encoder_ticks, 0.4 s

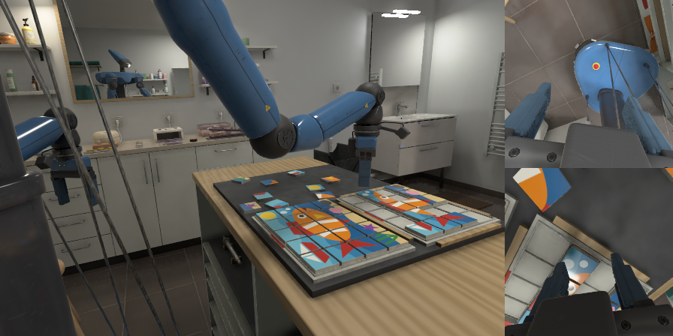R joints 43 26 82 0 -109 -125, 445 -562 927, -1 0 -100, 99 -14 -1, 56. L joints 1 -32 140 0 -109 -1, 235 217 911, 0 0 -100, 0 -100 0, 94. Torso joints 733. Base. Camera -368 -460 1172, 93 25 -25, 25 -97 -6
2543,2343,2984,2046,812,622,56,2056,1690,3642,2050,812,2040,94,733,0,0,2048

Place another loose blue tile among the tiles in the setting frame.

2414,2405,2875,2049,862,433,56,2056,1690,3642,2050,812,2040,94,733,0,0,2048
